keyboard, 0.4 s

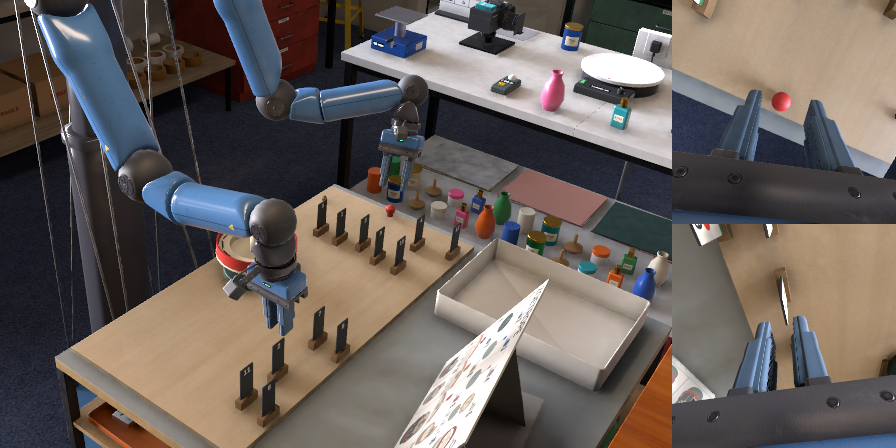R -47 926 1110, 6 99 8, -80 0 60, 19. L 194 964 1693, -13 94 -32, -93 0 37, 41. Base. Camera 1066, 3 54 84, 100 -6 0

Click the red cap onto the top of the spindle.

L> a1 f17
